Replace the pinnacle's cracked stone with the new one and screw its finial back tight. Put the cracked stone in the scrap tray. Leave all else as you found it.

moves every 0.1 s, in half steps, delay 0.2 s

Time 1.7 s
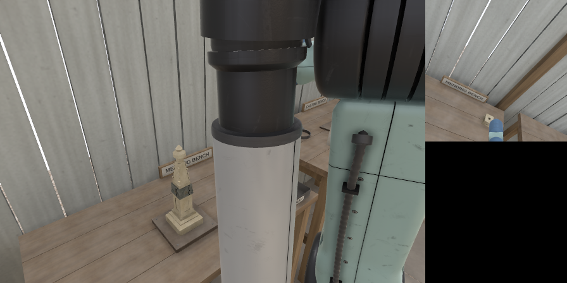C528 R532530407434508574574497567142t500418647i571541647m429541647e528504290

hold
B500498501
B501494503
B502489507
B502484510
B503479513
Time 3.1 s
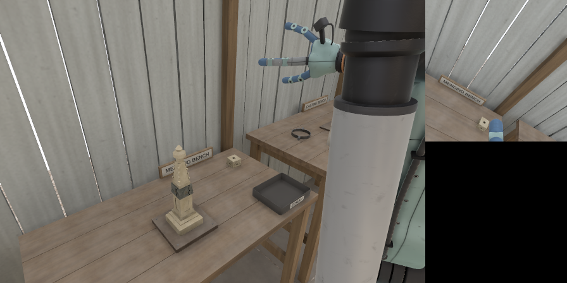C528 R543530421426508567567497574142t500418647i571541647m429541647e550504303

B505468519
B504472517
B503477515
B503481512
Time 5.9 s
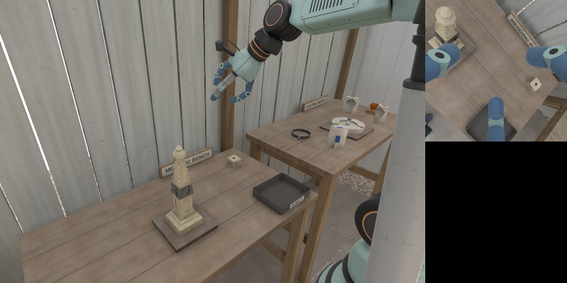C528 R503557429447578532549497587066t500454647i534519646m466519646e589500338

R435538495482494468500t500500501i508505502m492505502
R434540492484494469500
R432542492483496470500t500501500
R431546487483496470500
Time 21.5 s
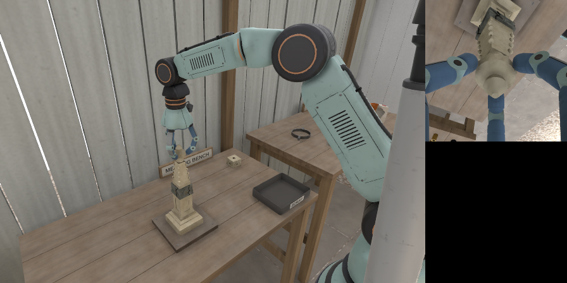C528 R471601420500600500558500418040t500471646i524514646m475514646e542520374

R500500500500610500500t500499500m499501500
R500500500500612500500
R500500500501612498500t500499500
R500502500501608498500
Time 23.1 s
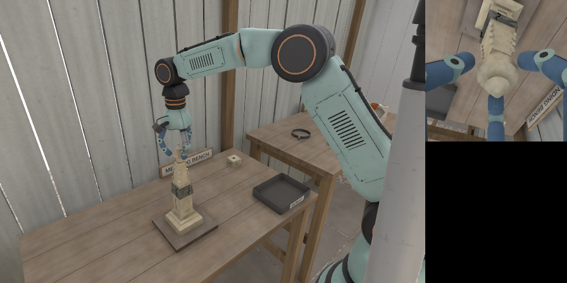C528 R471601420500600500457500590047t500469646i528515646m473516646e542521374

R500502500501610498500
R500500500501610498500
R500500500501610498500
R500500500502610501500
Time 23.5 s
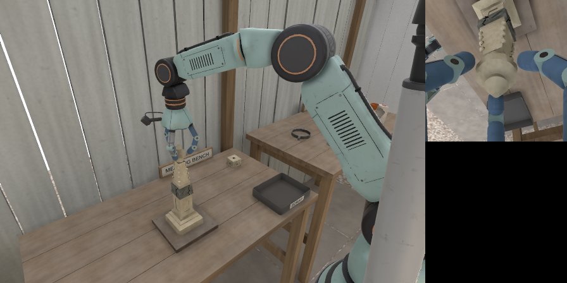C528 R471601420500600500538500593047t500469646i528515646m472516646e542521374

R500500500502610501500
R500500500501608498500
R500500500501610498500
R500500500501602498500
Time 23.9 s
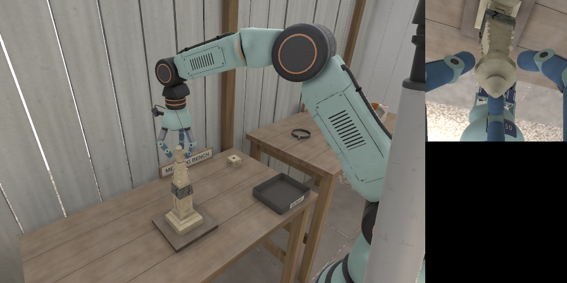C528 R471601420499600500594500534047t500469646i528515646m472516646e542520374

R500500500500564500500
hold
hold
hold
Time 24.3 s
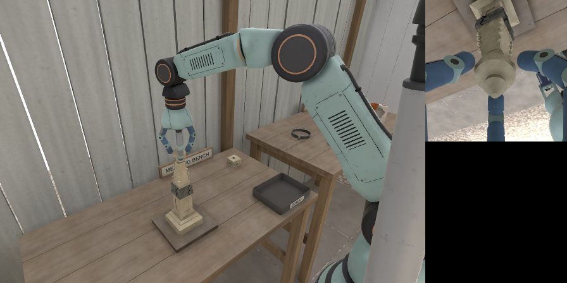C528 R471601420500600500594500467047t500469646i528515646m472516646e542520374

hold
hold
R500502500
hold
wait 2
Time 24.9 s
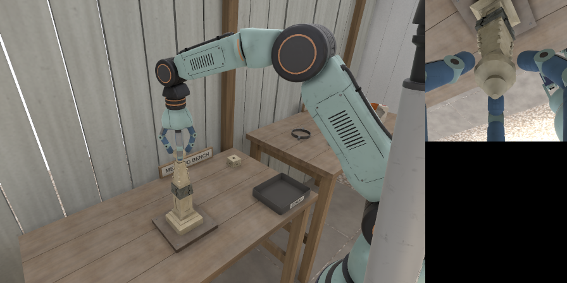C528 R471601420500600500594500466047t500469646i528515646m472516646e542520374

Rt500504500i496498500m504498500
hold
Rt500504500i496498500
Rt500504500i496498500m503498500
Rt500499500i496498500m503498500
Ri496498500m504498500
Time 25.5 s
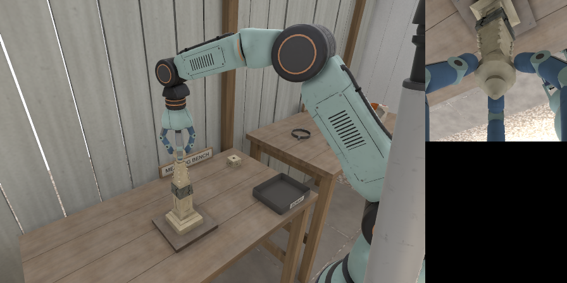C528 R471601420500600500594500466039t500472646i524513646m476514646e542520374

Rt500505499i495497498m505497498
Rt500514495i485491492m515491493
Rt500521491i476486485m524486486
Rt500521490i474486484m526486485
R500500500500476500500i475486485
R500498500500432500500t500520491
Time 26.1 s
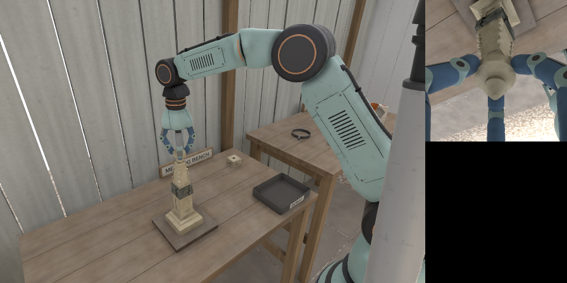C528 R471601420500600500594500466034t500474646i521512646m478513646e542520374

R500498500500402500500m525486486
R500498500499390502500
R501498498499390502500
R501498498499390502500
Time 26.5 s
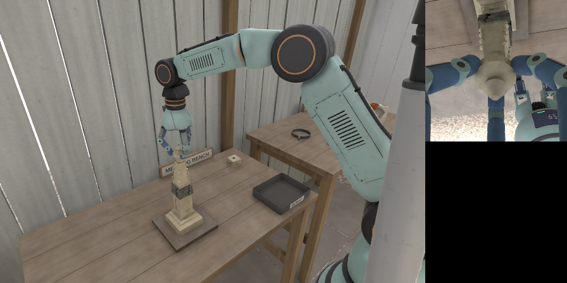C528 R471601420500600500600500510033t500475646i521512646m479512646e542521374

R501498498500390500500
R502498499500390500500
R502498499498388501500
R502498499498392501500
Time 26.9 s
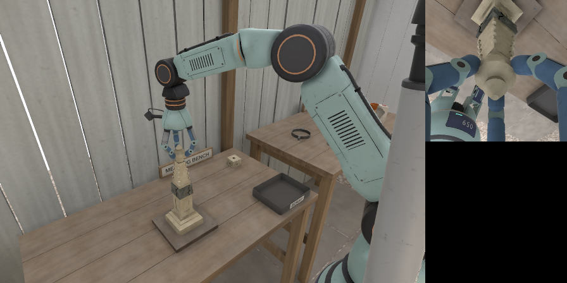C528 R471601420500600500561500580033t500475646i521512646m479513646e542521374

R502498499499392502500
R502498499499390502500
R502498499499390502500
R502498499498392499500
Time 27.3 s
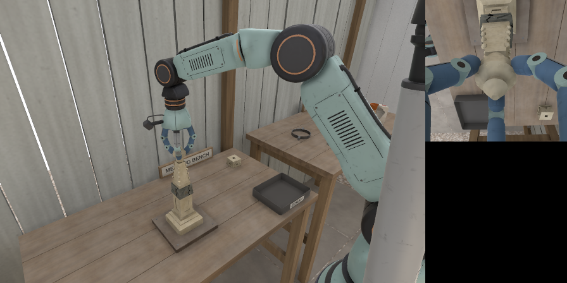C528 R471601420500600500481500598033t500475646i521513646m479513646e542521374

R502498499498390499500
R502498501499390502500
R502498501499390502500
R502498501498390499500
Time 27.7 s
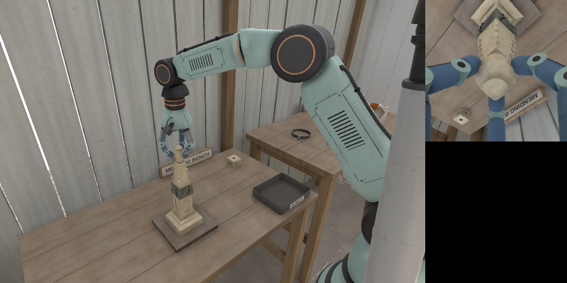C528 R471601420500600500415500552033t500475646i521513646m479513646e542521374

R502498501498390499500
R502498501499390502500
R502498501499390502500
R502498501500392500500
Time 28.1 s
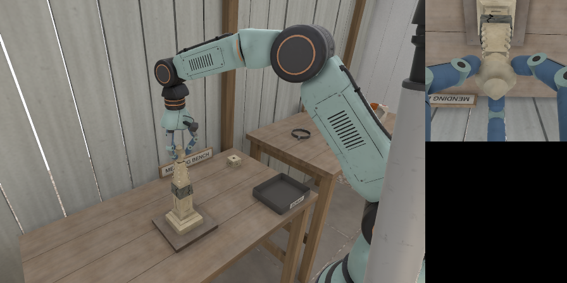C528 R471601420500600500404500472033t500475646i521513646m479513646e542521374

R502498501498390499500
R502498501498390499500
R502498501499390502500
R502498501499390502500
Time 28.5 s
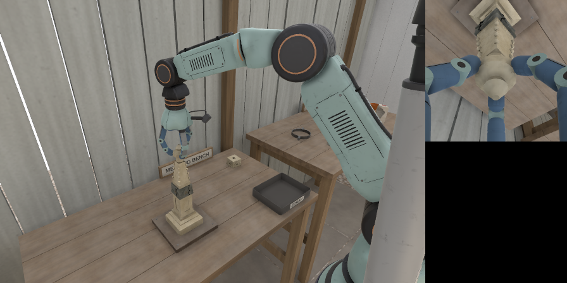C528 R471601420500600500456500410033t500475646i520513646m478513646e542521374

R502498501500388500500m526487485
R500498500500390500500
R500498500500416500500
R502498501500460500500
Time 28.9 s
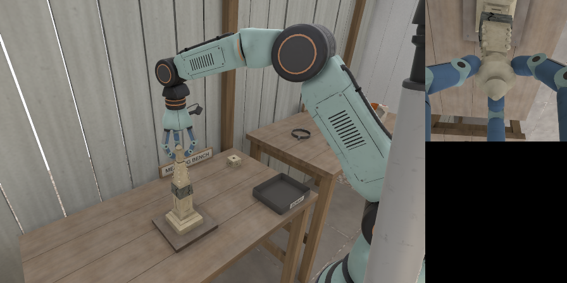C528 R471601420500600500537500407033t500475646i520513646m478513646e542520374

hold
hold
Rt500515494i481488490m520490490
Rt500505498i493496497m507496497
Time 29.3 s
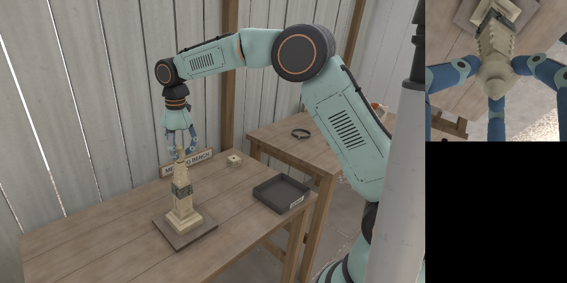C528 R471601420500600500569500428034t500475646i521513646m478513646e542520374

Rt500499500i501501500m499500500
R500498500500508500500t500497500i503502500m498502500
R500500500500548500500t500497500i503502500m498502500
R500500500500588500500
R500500500501606498500m499500500
R500500500501608498500i502501500m498500500
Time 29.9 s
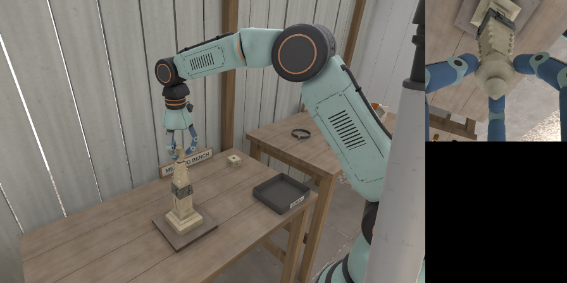C528 R471601420500600500557500418040t500472646i523514646m476515646e542520374

R500500500501610498500t500499500i502501500
R500500500500610500500t500498500i502501500m498501500
R500500500500610500500i502500500
R500500500501610498500
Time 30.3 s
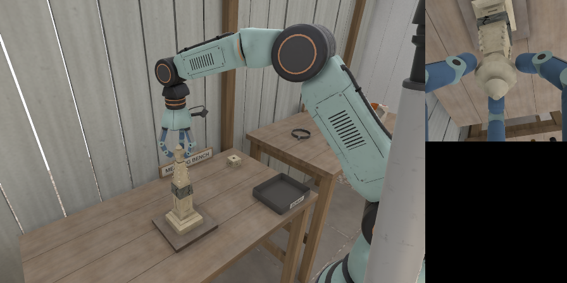C528 R471601420500600500480500402043t500470646i525516646m474515646e542520374

R500500500501610498500t500499501
R500500500501610498500
R500500500500610500500
R500500500500610500500
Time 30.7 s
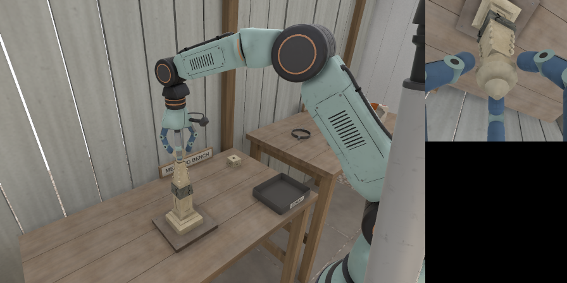C528 R471601420500600500414500449046t500469646i527516646m473516646e542520374

R500500500501610498500
R500500500501608498500
R498500499500610500500
R500500500500610500500
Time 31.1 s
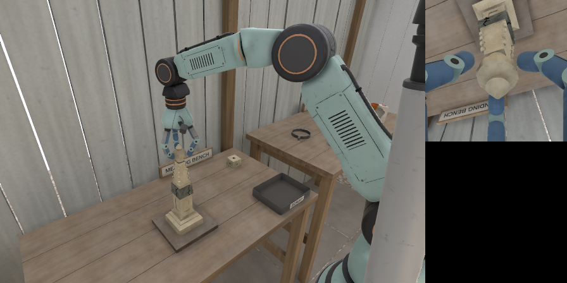C528 R471601420500600500404500529047t500468647i527516646m473516646e542521374

R500500500501610498500
R500500500501608498500
R500500500501608498500
R500500500501608498500
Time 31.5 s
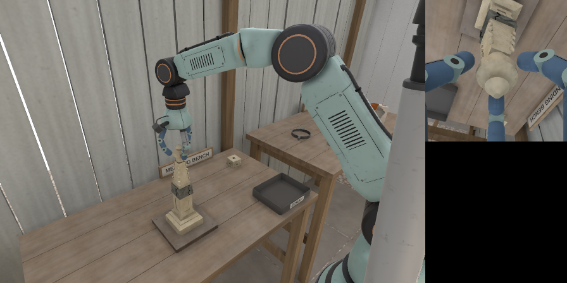C528 R471601420500600500458500591047t500468647i527516646m473516646e542521374

R500500500502608501500
R500500500502610501500
R500500500501610498500
R500500500501610498500
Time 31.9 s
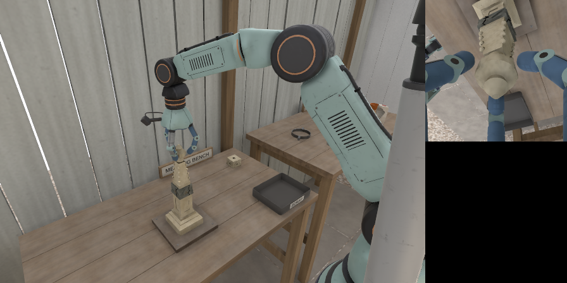C528 R471601420500600500538500593047t500468647i527516646m473516646e542521374

R500500500501610498500
R500500500501610498500
R500500500501608498500
R500500500502600501500
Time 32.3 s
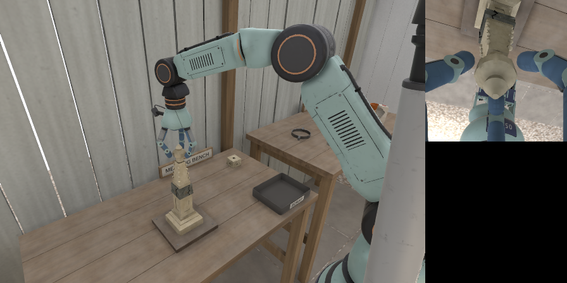C528 R471601420500600500594500534047t500468647i527516646m473516646e542521374

R500500500502564501500
hold
hold
hold
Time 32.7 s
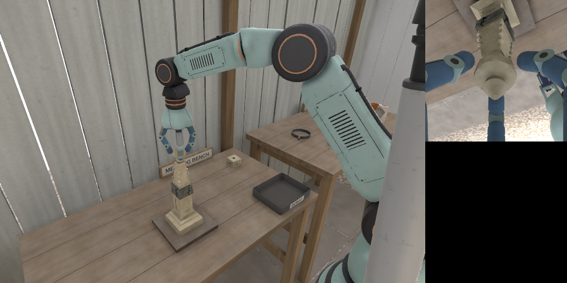C528 R471601420500600500594500467047t500468647i527516646m473516646e542520374

Rt500506500i496498501m503498501
hold
Rt500506500i496498500m504498500
Rt500501500i495497500m505497500
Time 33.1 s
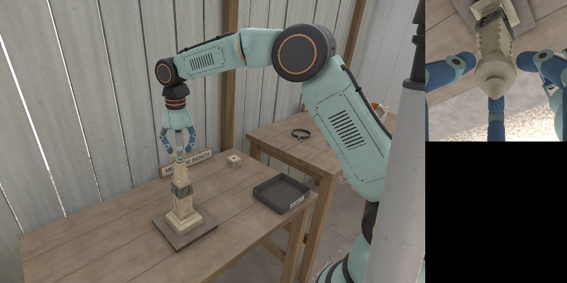C528 R471601420500600500594500466043t500471647i526515647m474515647e542520374

Ri495497500m505497500
Rt500502499i499499499m501499499
Rt500511496i490494495m510494495
Rt500520492i480489489m520489489
Rt500524489i473485484m527485484
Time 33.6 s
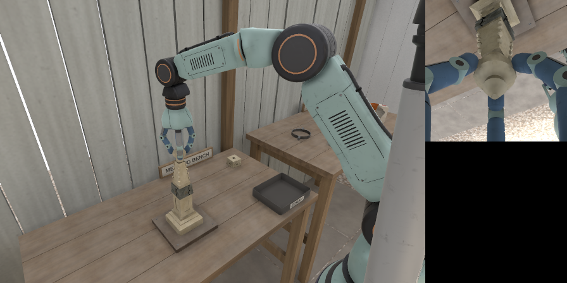C528 R471601420500600500594500466037t500473647i523513647m477513647e542520374

Ri474485485m526485485
R501498498500476500500
R501498498500432500500
R502498499498400499500
R502498499498390501500
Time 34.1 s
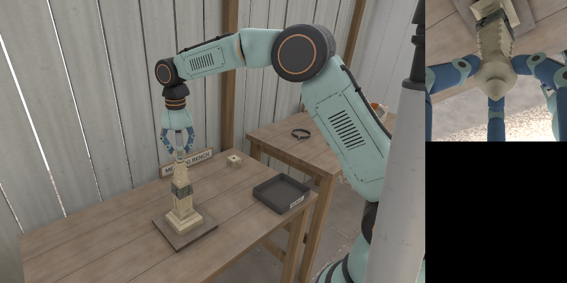C528 R471601420500600500596500472033t500475646i521512646m478513646e542520374

R502498499499390502500
R502498499499390502500
R502498499500390500500
R502498499500390500500
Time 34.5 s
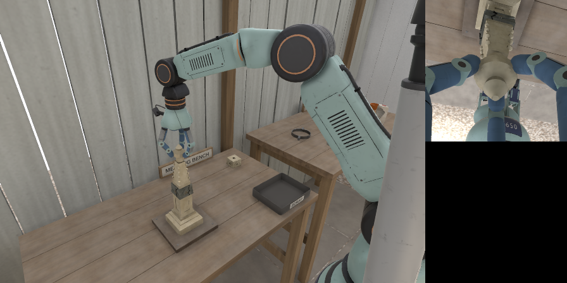C528 R471601420500600500587500548033t500475646i521512646m479513646e542520374

R502498499498390501500
R502498501498390501500
R502498501499390502500
R502498499499390502500
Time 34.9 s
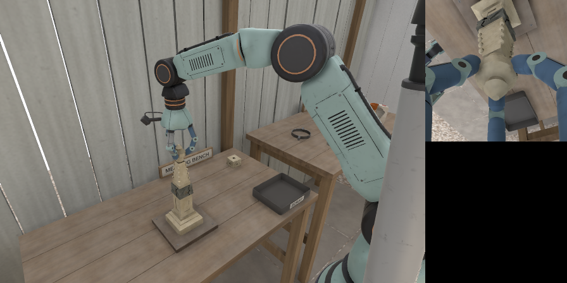C528 R471601420500600500513500599033t500475646i521512646m479513646e542521374

R502498499500390500500
R502498501500390500500
R502498501498388499500
R502498501498390501500m525484485
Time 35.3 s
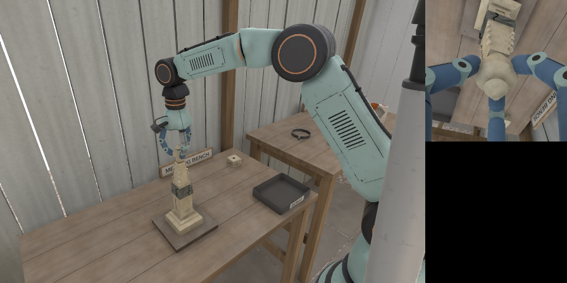C528 R471601420500600500444500583033t500475646i521512646m479513646e542520374

R502498501499390502500
R502498501499388502500
R502498501500390500500
R502498501500392500500
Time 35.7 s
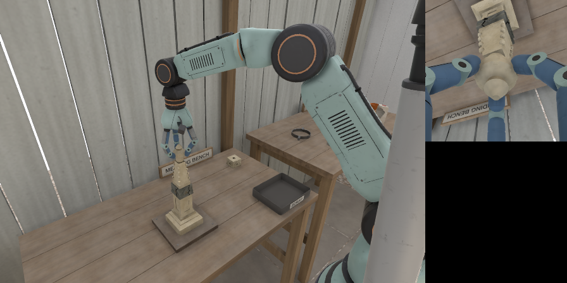C528 R471601420499600500401499513033t500475646i521512646m479513646e542520374

R502498501498390499500
R502498501498390499500
R500498500499390502500
R500498500499390502500
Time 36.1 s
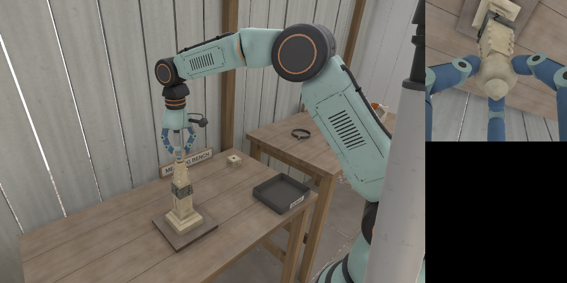C528 R471601420500600500431500428033t500476646i521513646m478513646e542521374

R500498500499390502500
R500498500500388500500
R500498500500390500500
R500498500499390502500
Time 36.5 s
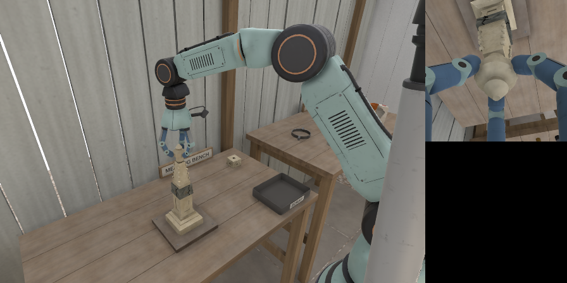C528 R471601420500600500497500400033t500475646i521512646m478513646e542520374

R502498501499416502500
R501498498500460500500
hold
R500498500500498500500
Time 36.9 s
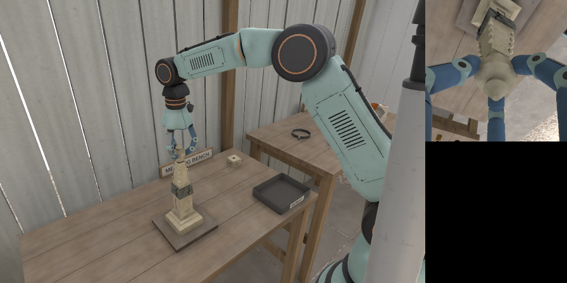C528 R471601420500600500566500425033t500475646i521512646m478513646e542520374

hold
hold
Rt500511496i487492494m514491494
R501498498498502499500t500501500i499500500m501500500
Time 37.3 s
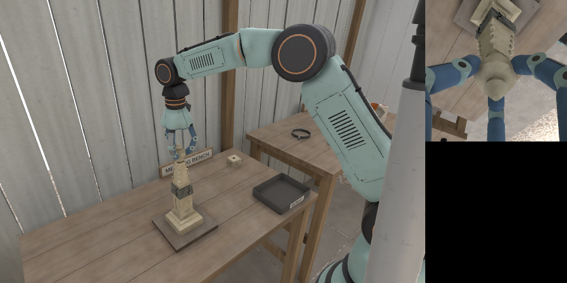C528 R471601420500600500570500429033t500475646i521512646m478513646e542520374

Rt500498500i502501500m498501500
R500498500500508500500t500496500i503502500m497502500
R500500500500546500500t500495499i504503499m496502499
R500500500501588498500i504503500m496502500
R500500500501608498500t500498500i503502500
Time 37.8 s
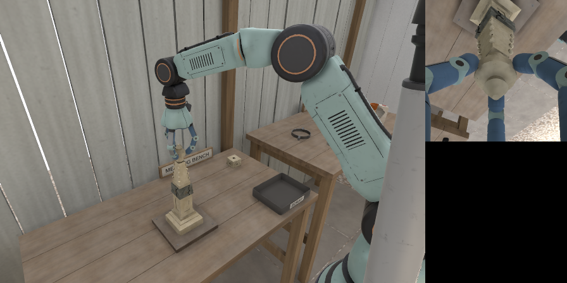C528 R471600420500600500568500426039t500472647i523513647m476514647e542521374

R500500500501610498500
R500500500501610498500
R500500500501610498500
R500500500501610498500
